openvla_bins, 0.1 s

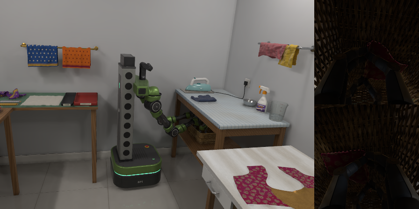R 479 347 2580, -7 93 37, -96 3 -27, 0, tips 0 -6 143, 12 6 145, -12 7 146. L 449 316 2678, -3 97 23, 96 -4 29, 0, tips 0 6 143, 12 -7 145, -12 -7 145. Base. Camera 1478, 6 -95 -30

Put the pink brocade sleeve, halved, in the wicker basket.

127 129 128 128 128 128 0 128 128 128 128 128 128 128 128 128 127 129 128 128 128 129 0 128 128 128 128 128 128 128 128 128 128 128 128
